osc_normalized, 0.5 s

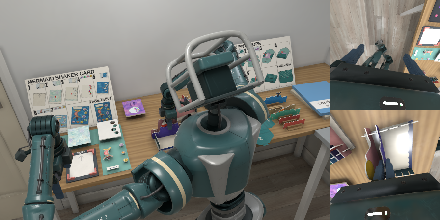R 431 -219 70, 1 -1 -100, -87 49 -1, 7. L 310 379 300, 1 0 -100, 75 -66 1, 110. Base. Camera -359 585 1005, 57 -56 -60, -72 -69 -4

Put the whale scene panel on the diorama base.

[-0.012, -0.019, 0.375, 0.000, 0.000, 0.000, 0.84, 0.000, 0.000, 0.000, 0.000, 0.000, 0.000, -1.00, 0.000, 0.000, 0.000]
